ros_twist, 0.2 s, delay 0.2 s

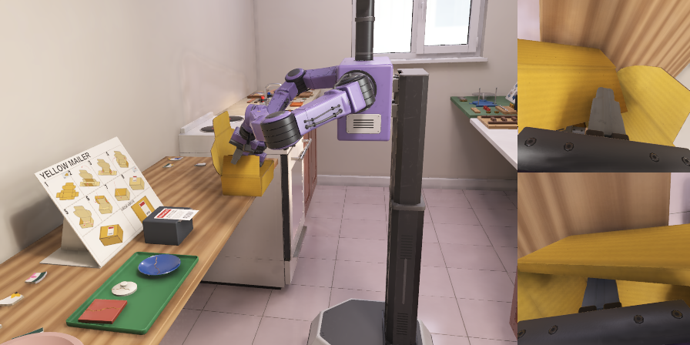R 513 -87 856, 38 0 -93, -93 0 -38, 0. L 501 95 983, 50 -27 -82, 86 16 48, 0. Base. Camera 29 1652 1439, 23 -93 -30, -97 -22 -5

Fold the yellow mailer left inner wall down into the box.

right_twist: {linear: {x: 0.000, y: 0.000, z: 0.000}, angular: {x: 0.00, y: 0.00, z: 0.00}}
right_gripper: {position: 0.000}
left_twist: {linear: {x: -0.002, y: -0.082, z: -0.069}, angular: {x: 0.46, y: 0.01, z: -0.01}}
left_gripper: {position: 0.000}
cmd_vel: {linear: {x: 0.000, y: 0.000}, angular: {z: 0.00}}
